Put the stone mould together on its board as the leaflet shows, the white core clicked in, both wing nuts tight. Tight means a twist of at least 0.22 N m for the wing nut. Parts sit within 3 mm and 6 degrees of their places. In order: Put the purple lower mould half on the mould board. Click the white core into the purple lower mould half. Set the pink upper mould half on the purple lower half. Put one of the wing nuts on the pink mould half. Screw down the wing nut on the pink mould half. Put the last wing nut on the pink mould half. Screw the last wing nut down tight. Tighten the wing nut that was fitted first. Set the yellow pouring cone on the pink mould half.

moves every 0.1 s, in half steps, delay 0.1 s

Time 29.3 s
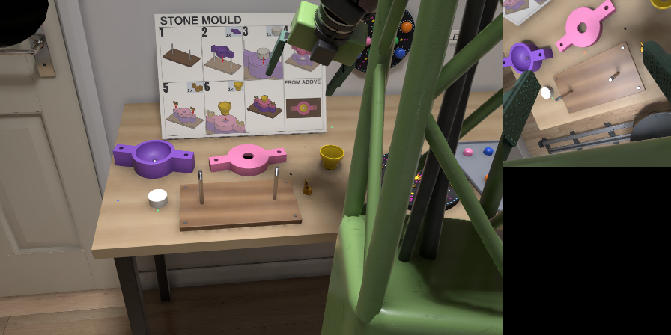C537 R527587426477587545595529493104e531469301

hold
R500494500
R500480500e500482500
R500464500e500464500
R500456500e500456500
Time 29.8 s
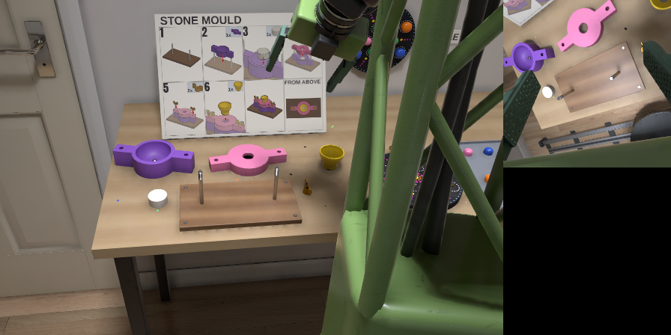C537 R527584426477586545595529493104e531468301

R500456500e500458500
R500462500e500458503
R500478500e500470506
hold
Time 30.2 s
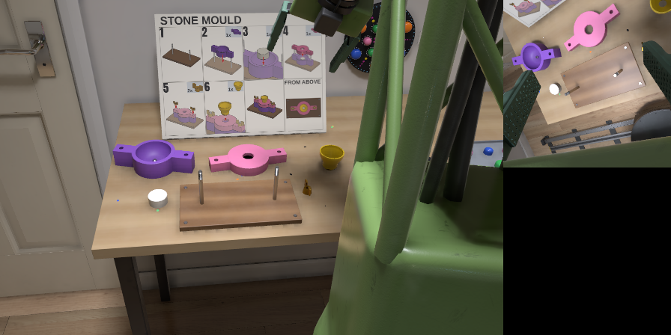C537 R527575426477586545595529493104e531458301

hold
hold
hold
hold
R500500500 B500498502
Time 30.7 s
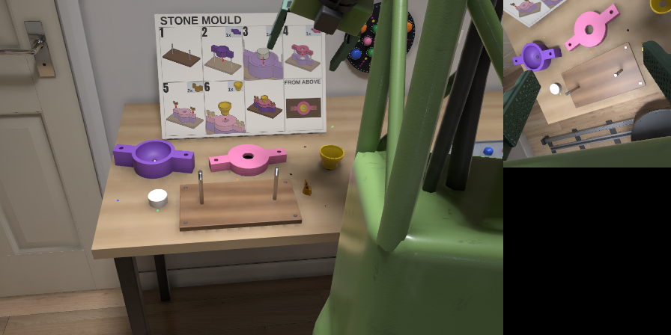C537 R527575426477586545595529493104e531457301

B500492506
B500482513
B500473520
B499464526
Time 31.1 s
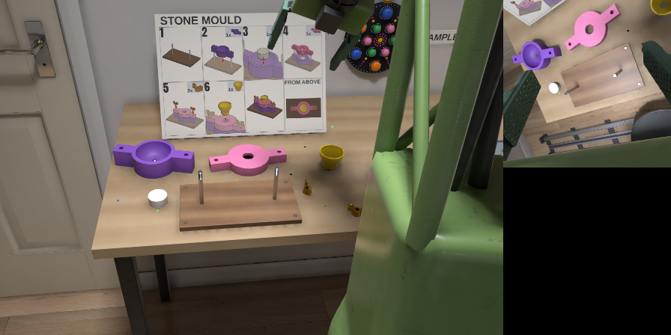C537 R528575426476587544596529496104e534457302

B498456532
B498449537
B496444541
B493440544
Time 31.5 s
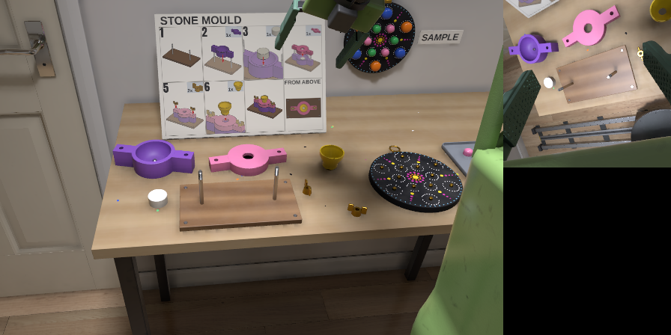C537 R531575427472587541596529505104e548457304

B490437547
B488435548
B486435548
B484437548
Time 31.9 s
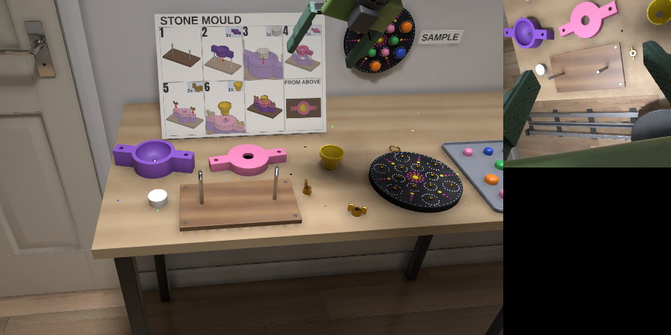C537 R536575425466587537594529519104e570457306

B482440546
B481445543
B481450539
B482457535
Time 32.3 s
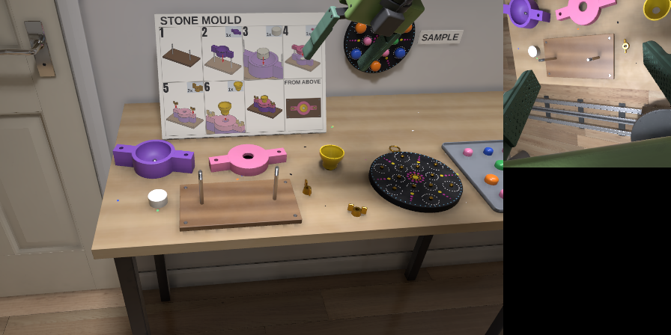C537 R541575420461586532590529532104e592457308

B484464529
B486472523
B489480517
B494488511
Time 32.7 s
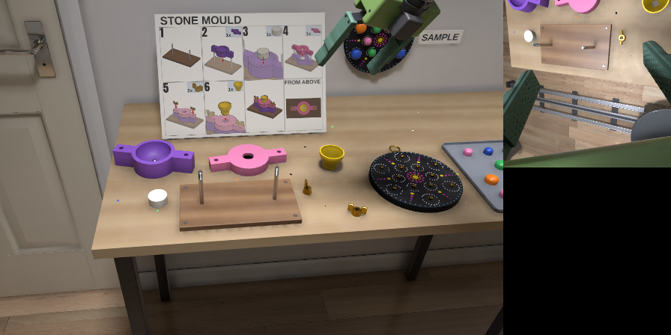C537 R545575416459587529588529539104e606457308

hold
hold
hold
hold
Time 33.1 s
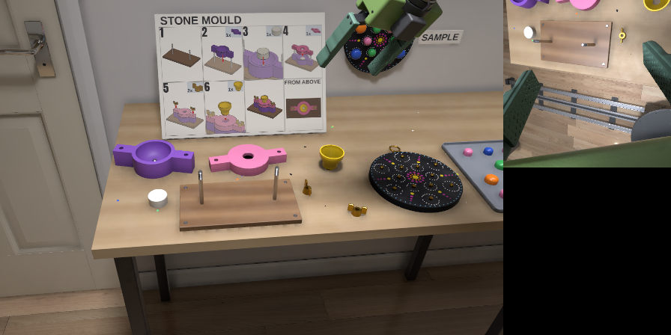C537 R545575415458586528587529540104e609457308

hold
R499500502
R488502508502498501500
R473504516504494501500
R454508529507488501500
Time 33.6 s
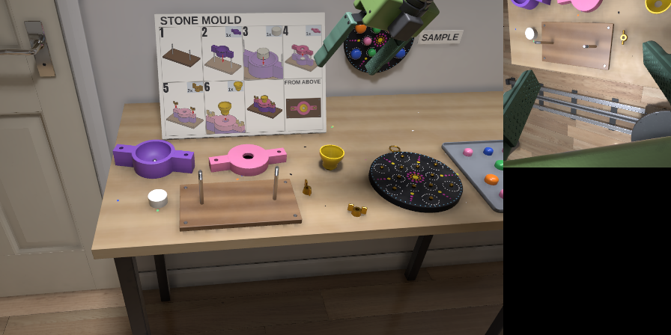C537 R543575416457586528586529542104e609457309

R437512541510484503500
R418520551513482503500
R404524555516480503500
R397532554516478503500
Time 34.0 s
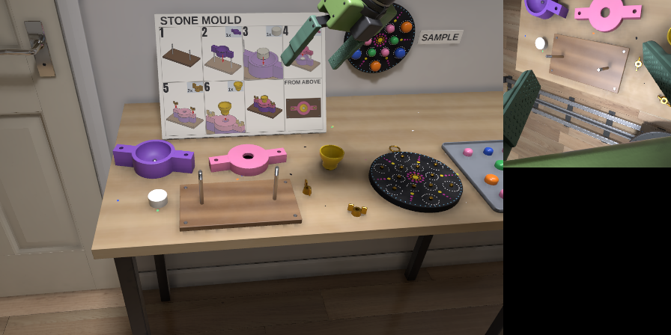C537 R528578426453583530580526554104e602459320

R395534553516478503500
R395538550516480503500
R394544544516482503500
R396550540514482502500
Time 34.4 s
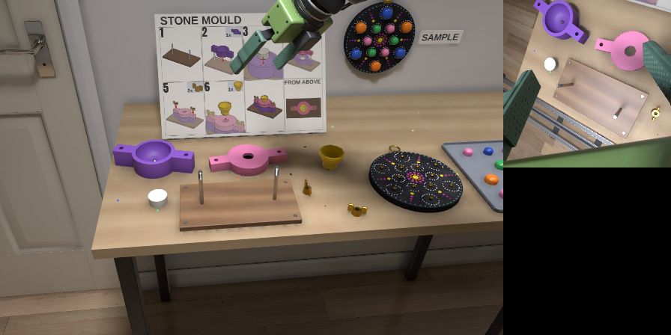C537 R505586437447579531570520569104e588466336

R398552537514482502500
R400558531514484499500
R403562525514486499500
R403568522513486498500
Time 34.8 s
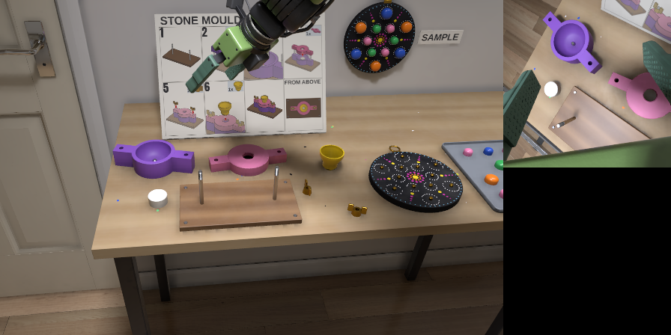C537 R483599444444576532560512579104e572475351

R406574518511486496500
R410576510510486498500
R415576504508488496500
R426572501507490495500
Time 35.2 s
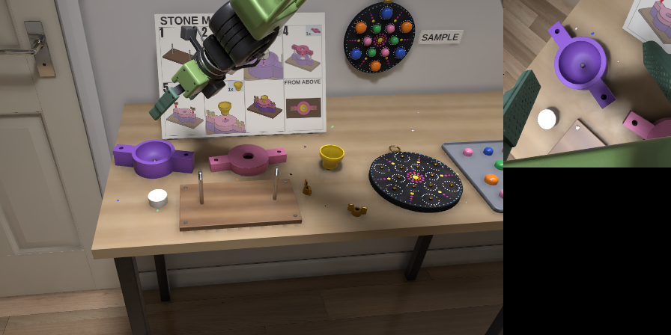C537 R463615448442575532552504586104e556487362

R439560498505492497500
R460542498
R476528498500498500500
R488512498500498500500
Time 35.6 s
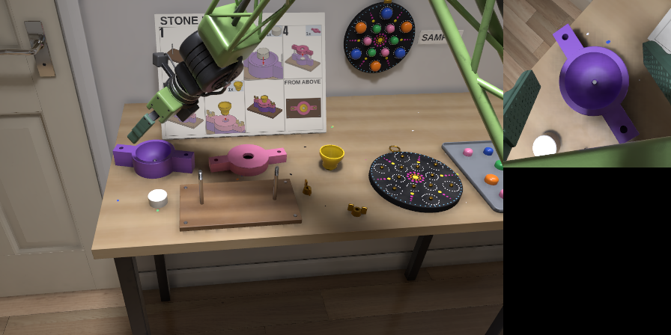C537 R452626447443576531548500588104e543497367

R496502499
hold
hold
R500512500
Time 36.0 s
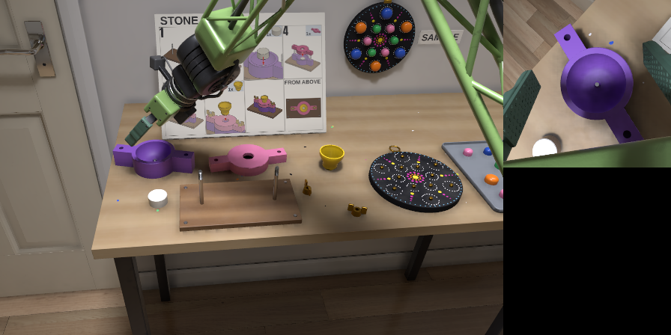C537 R450628447442576531547500588104e542498368

R502526501
R502544501
R501554498
R500558500
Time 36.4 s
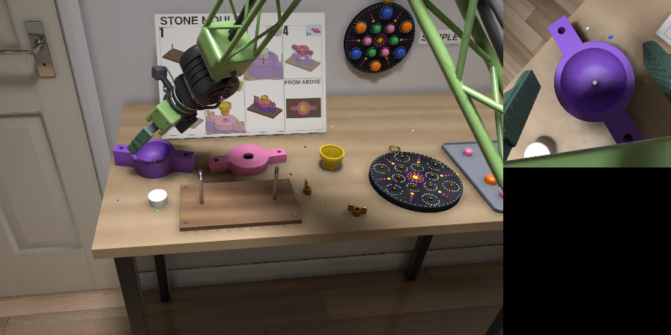C537 R450635447442576531547500588104e540501370

R502550501
R502536501
R500522500
hold
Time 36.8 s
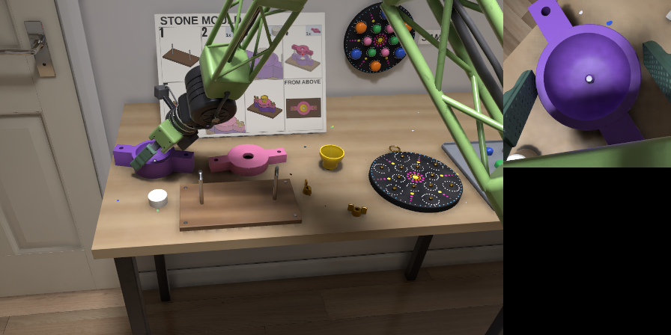C537 R450645447442576531547500588104e536506374

hold
R500500500
hold
R500502500500500500460
R500500500500500500460
